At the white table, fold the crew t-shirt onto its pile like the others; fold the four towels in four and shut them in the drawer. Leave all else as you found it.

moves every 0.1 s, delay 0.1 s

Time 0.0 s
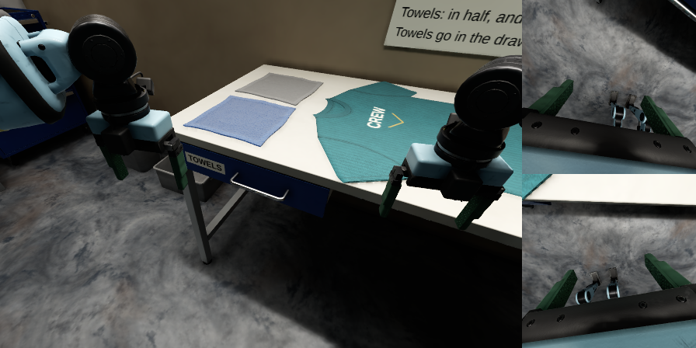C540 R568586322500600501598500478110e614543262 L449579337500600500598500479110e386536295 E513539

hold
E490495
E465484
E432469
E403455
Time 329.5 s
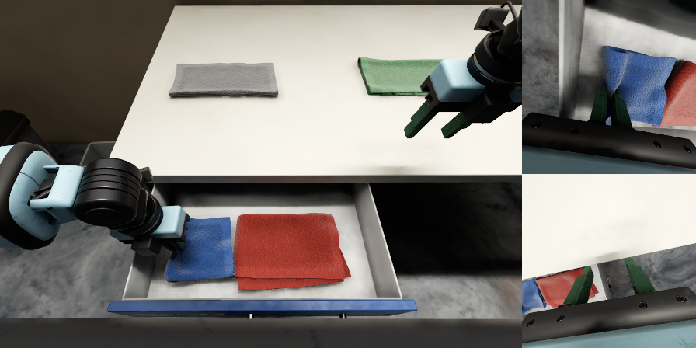C557 R570583324500599517600500500053e629537267 L455632291513599500599487501009e376562272 E500556

L495504500
L497502500
hold
hold
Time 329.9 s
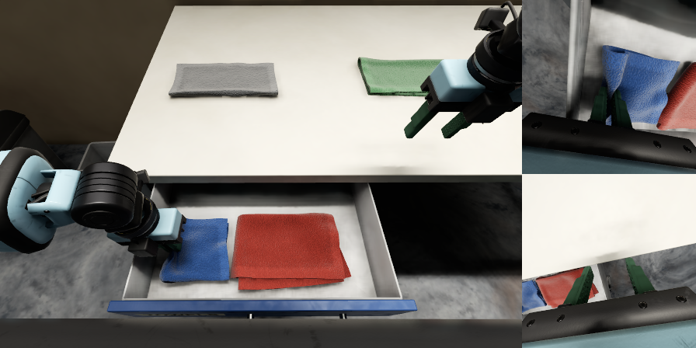C557 R570583324500599517600500500053e629537267 L454634291513599500599487501009e374563270 E500556

hold
L502499500500500501510
L503498500500500501518
L504497500500500501500
L503496500500500501500
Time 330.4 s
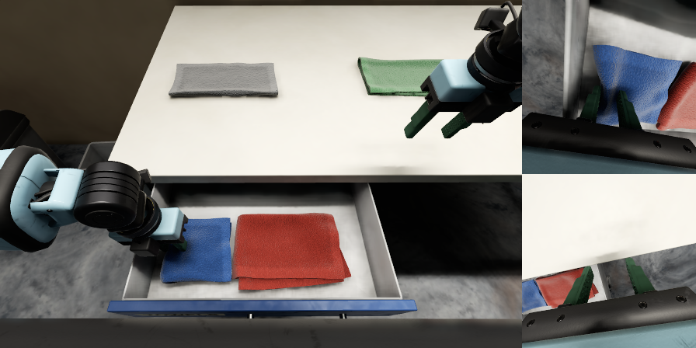C557 R570583324500599517600500500053e629537267 L454633291511599500599489501027e375563271 E500556

L502494500500500501500
L501491500500500502500
L500486500
L500482500500500501503
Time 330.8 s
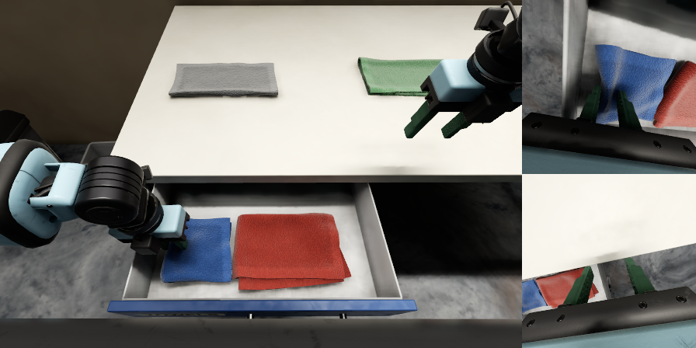C557 R570583324500599517600500500053e629537267 L455630291509600500600491501027e377562273 E500556

L500479500500500502500e502487505
L501477500500500502500e502485506
L501476500500500502500
L500475501500500502504
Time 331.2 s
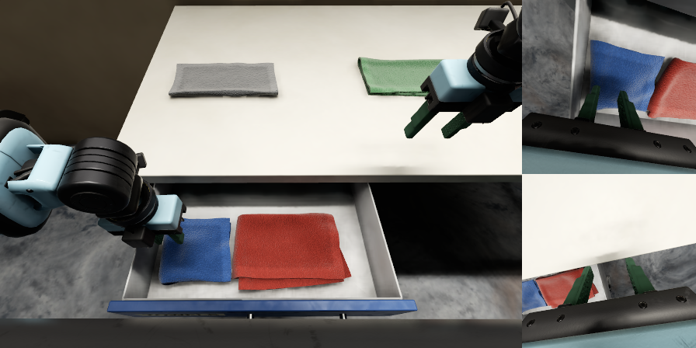C557 R570583324500599517600500500053e629537267 L455620291507600500600493501030e377557275 E500556

L501472503500500502500
L502469505501500502504
L504465508502500502500
L505461512502500503503
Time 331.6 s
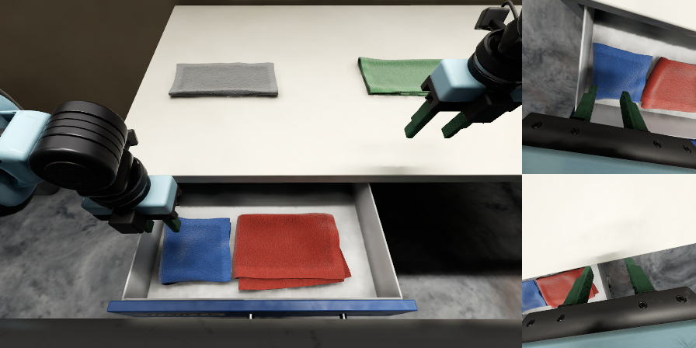C557 R570583324500599517600500500053e629537267 L456607293504600501600496501038e378551277 E500556

L506462515503500503500e510475510
L507465517504500502504
L508473518504500501500
L507481520503500501500
